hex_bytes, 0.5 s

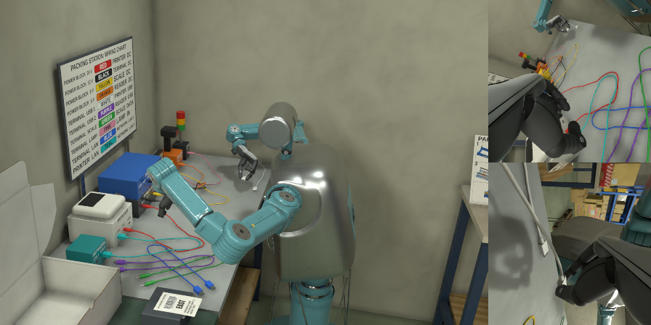R 40 906 1953, -24 64 -73, 95 0 -31, 5, tips 15 32 125, 16 60 126, 7 44 65. L -220 778 1381, -26 96 6, -20 0 -98, 12, tips 18 -28 106, 18 -66 107, 7 -43 74. Base. Camera 974, 2 40 92, 100 -4 0

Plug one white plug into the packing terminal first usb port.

2B97CB89DB65801AF6FFF80A8457DF8087C07E98007FF7ED800800800800800800E02800800800800800800800800800800800800
